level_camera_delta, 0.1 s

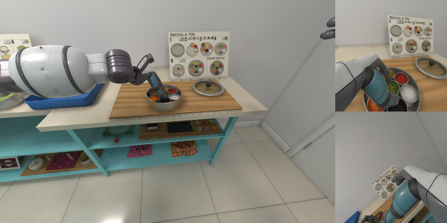R 330 32 258, -79 32 52, 54 -5 84, 119, tips 21 -14 152, 30 130 154, 6 130 155. L -25 317 520, 57 82 6, 10 0 -99, 34, tips 21 -21 153, 21 -95 155, 9 -55 79. Camera 1244, 0 65 76, 100 0 0

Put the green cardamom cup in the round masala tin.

R500500500 L501496500500500500502t500502500i500498500m500500503
